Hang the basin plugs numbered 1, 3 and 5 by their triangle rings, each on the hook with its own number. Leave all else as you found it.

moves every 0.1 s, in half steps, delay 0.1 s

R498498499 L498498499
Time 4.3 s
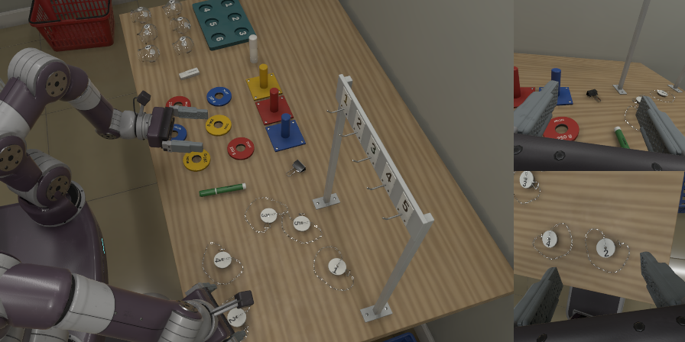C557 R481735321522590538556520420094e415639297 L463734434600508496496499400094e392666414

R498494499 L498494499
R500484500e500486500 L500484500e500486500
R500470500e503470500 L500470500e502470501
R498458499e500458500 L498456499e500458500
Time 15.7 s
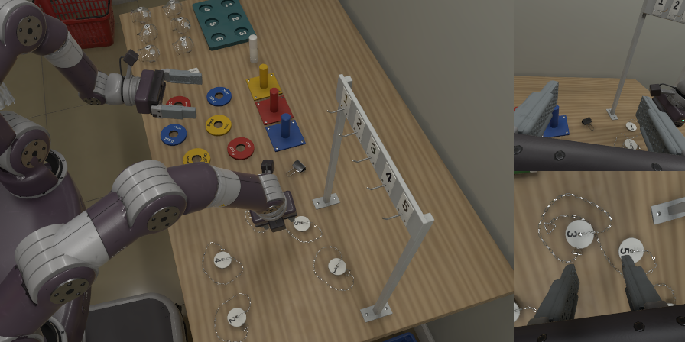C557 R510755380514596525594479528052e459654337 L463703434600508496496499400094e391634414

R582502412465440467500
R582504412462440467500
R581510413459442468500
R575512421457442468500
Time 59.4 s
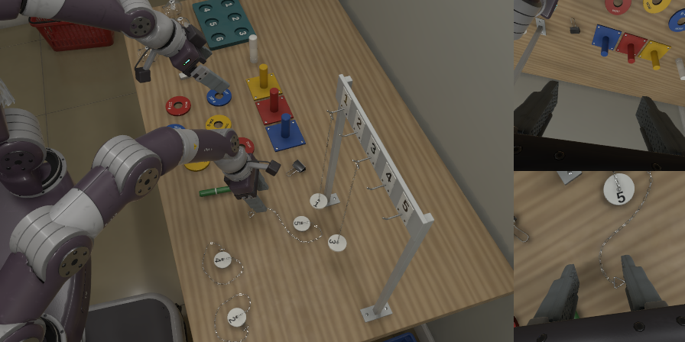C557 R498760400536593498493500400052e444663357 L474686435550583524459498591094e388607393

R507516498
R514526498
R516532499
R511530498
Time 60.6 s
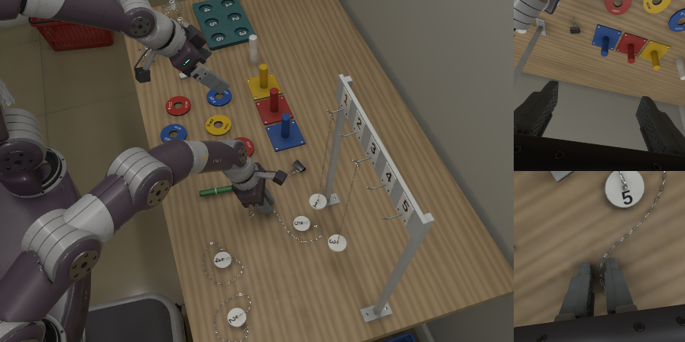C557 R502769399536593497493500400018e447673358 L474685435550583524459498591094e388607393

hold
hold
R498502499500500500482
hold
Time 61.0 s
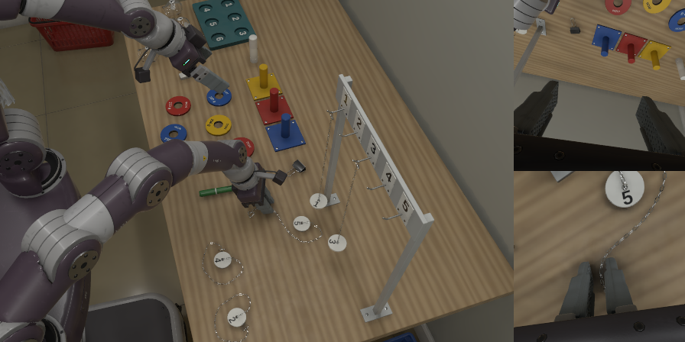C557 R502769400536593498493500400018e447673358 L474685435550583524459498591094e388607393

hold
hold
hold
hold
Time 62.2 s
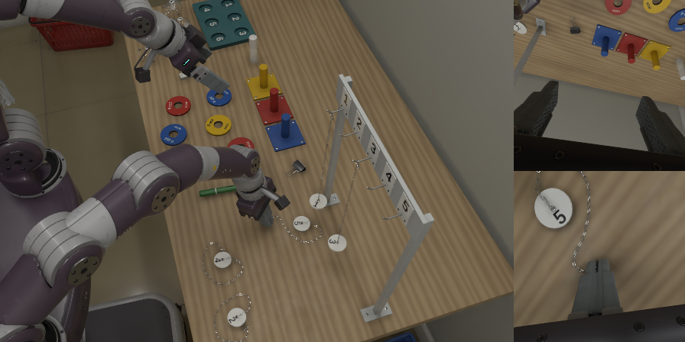C557 R502768386521597489450501413001e452670353 L474685435550583524459498591094e388607393

R505500486500524500500
R501498496500510500513
hold
hold
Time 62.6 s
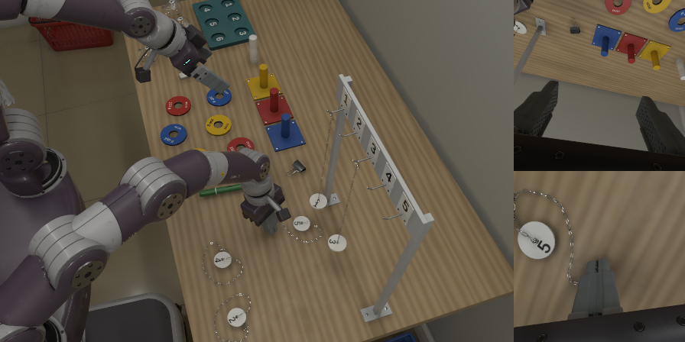C557 R503769383517597485434500425001e454672352 L474686435550583524459498591094e388607393

hold
hold
hold
R498492499
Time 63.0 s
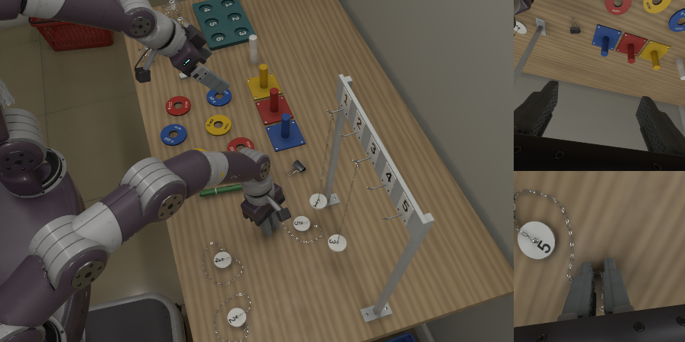C557 R503769383517597485434500425014e454672352 L474685435550583524459498591094e388607393

R498486499500500500538
R494476501503498502500
R489470504505498506500
R483468513510500510500
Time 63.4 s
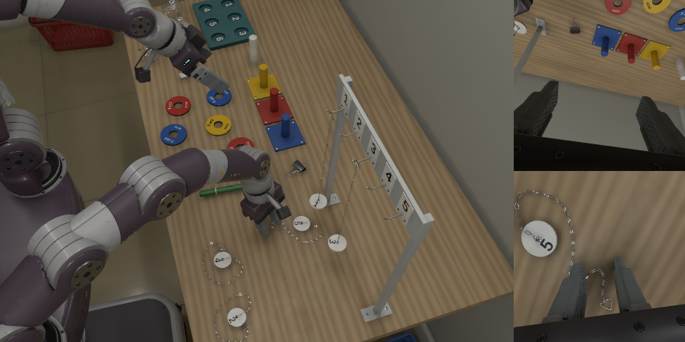C557 R503767384516598486435500424049e453670352 L474686435550583524459498591094e388607393

R477472518512500514500
R475478521514500518500
R475488521514500518500
R481494516511498513500
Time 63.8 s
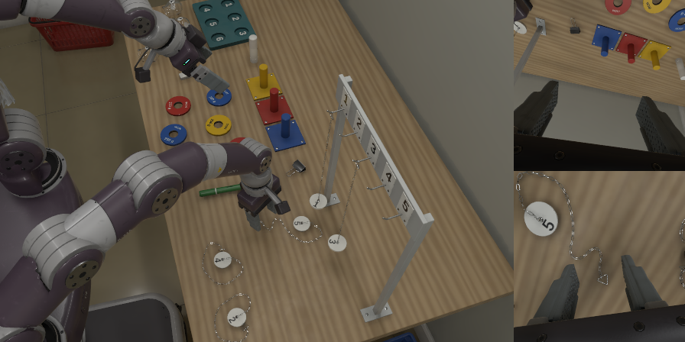C557 R499761387507600494435500424052e453665351 L474685435550583524459498591094e388607393

R488498509507498508500
R495500504505500504500
hold
hold
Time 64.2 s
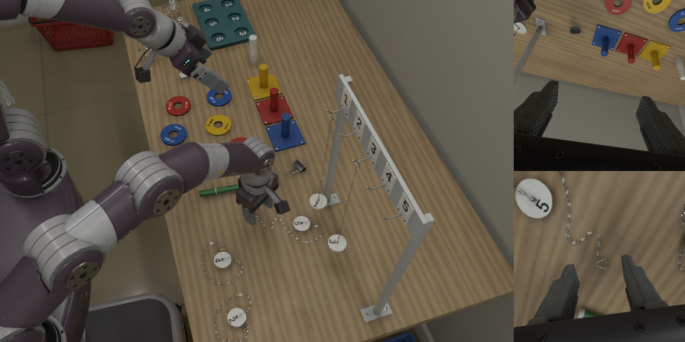C557 R496760390501600500435500424052e454665350 L474686435550583524459498591094e388607393

hold
R497502498500492500486
R498508499500484500500
R501518498500472500500
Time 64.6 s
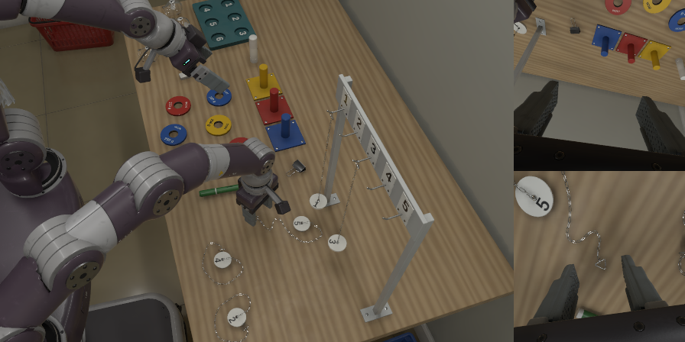C557 R496761390500600500439500421040e454665350 L474685435550583524459498591094e388607393

R501526498500460500500
R501530498500458500500
R500528500500464500500
R500520500500476500500
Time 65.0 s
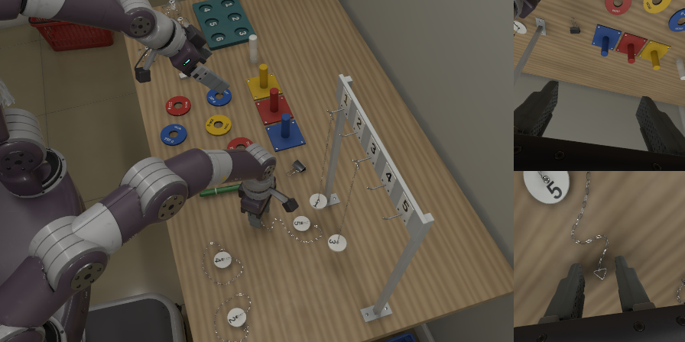C557 R497767390500600499463499407038e455670351 L474686435550583524459498591094e388607393

R498514499500488500500
R500508497501494498500
R500504497501498498487
R498502499
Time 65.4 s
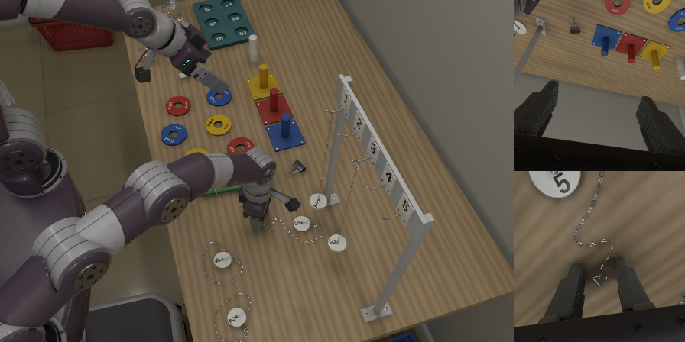C557 R497770391500600500471500404037e455673351 L474685435550583524459498591094e388607393

R498502499
hold
hold
R498502499500500500497
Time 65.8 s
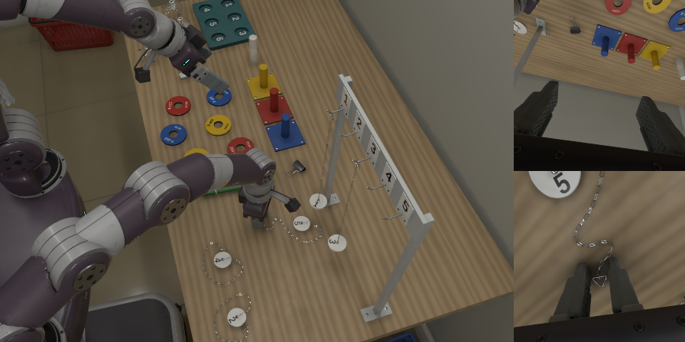C557 R497770391501600500471500404025e455673351 L474685435550583524459498591094e388607393

hold
R498502496500500500497
hold
R498502496500502500497
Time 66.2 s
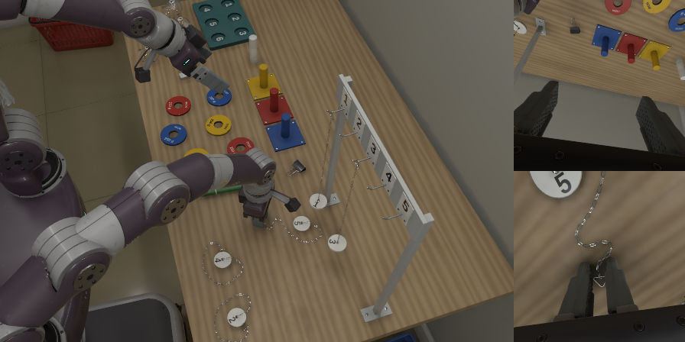C557 R497770391501600500472500404019e455673351 L474686435550583524459498591094e388607393

hold
hold
hold
R498500496496500492500
R498500496495500484500
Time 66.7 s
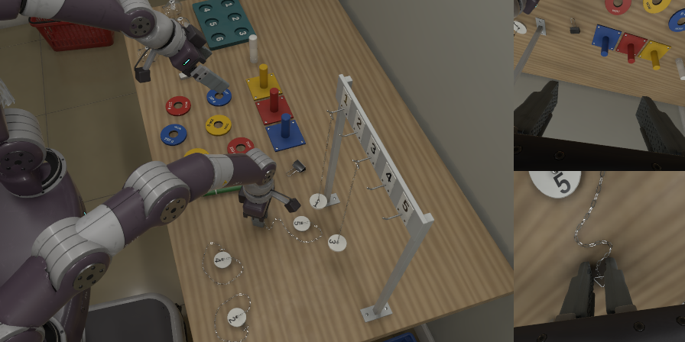C557 R497770391501600500471500404017e455673351 L474685435550583524459498591094e388607393

R498498496490500473500
R497496498487500463500
R497496498488500462500
R496498499489500467500
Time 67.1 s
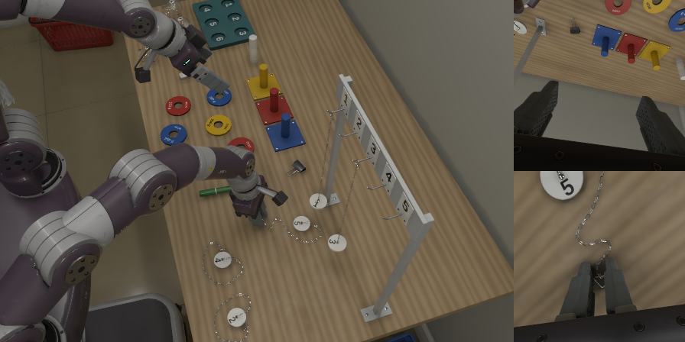C557 R497770390526596492471500404017e448668355 L474686435550583524459498591094e388607393

R497498500493500480500
R498500499498500493500
R500502497503500510500
R499504494507500525500
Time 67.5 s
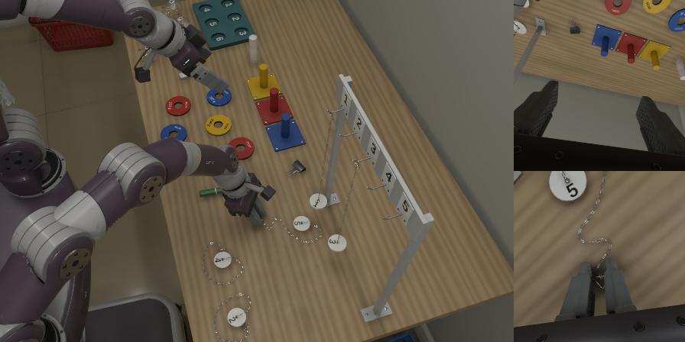C557 R496769391531594491471500404017e446668356 L474685435550583524459498591094e388607393

R501506496509500534500
R500506497512500538500
R500506497511500536500
R498504499510500527500
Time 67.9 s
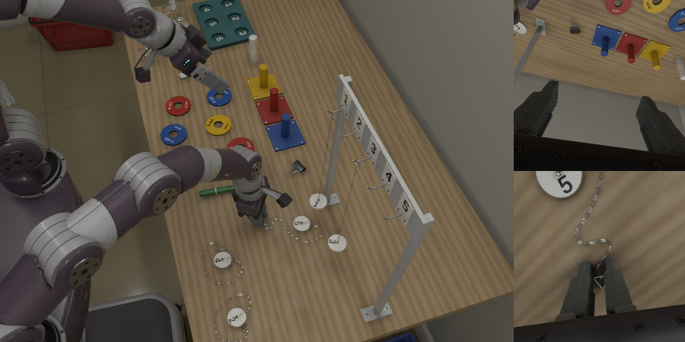C557 R497770391510599497471499404017e452670353 L474686435550583524459498591094e388607393

R498502499507500515500
hold
hold
R496500495
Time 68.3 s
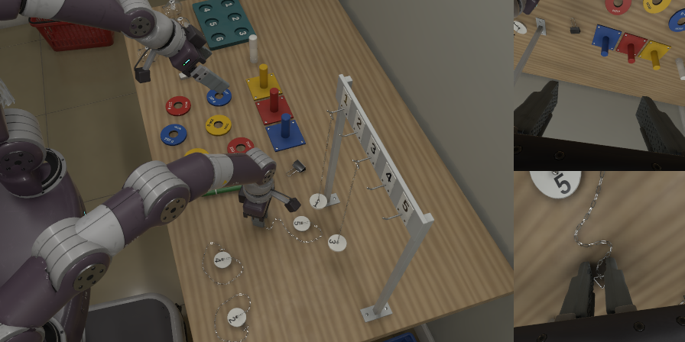C557 R497770391501600500471500404017e455673351 L474685435550583524459498591094e388607393

R496496492
R496498492
R498502493
R496504495
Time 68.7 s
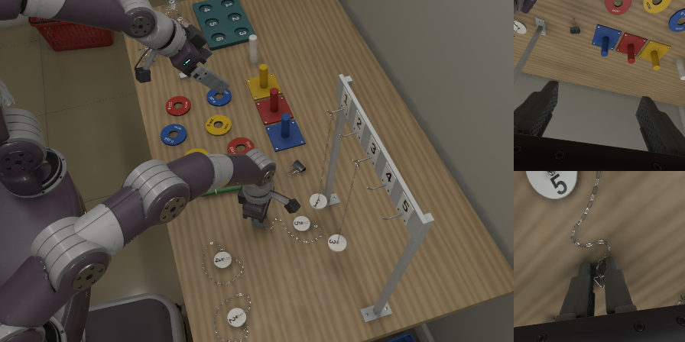C557 R497770390501600500471500404017e455672351 L474685435550583524459498591094e388607393

R498504496
R498506496
hold
hold
R498498496
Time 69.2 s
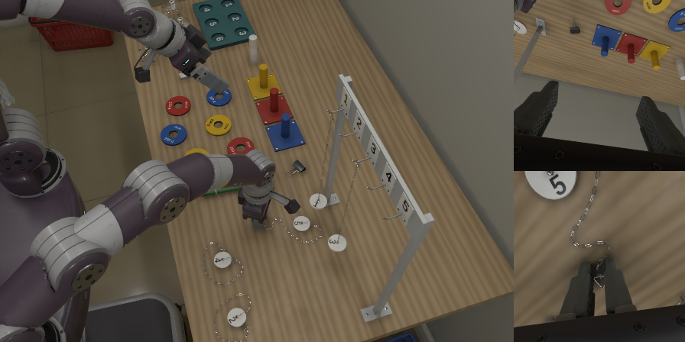C557 R497770390501600500471500404017e455672351 L474685435550583524459498591094e388607393

R498490496
R501466496500506500500
R505436496501514498500
R514414495505532496500
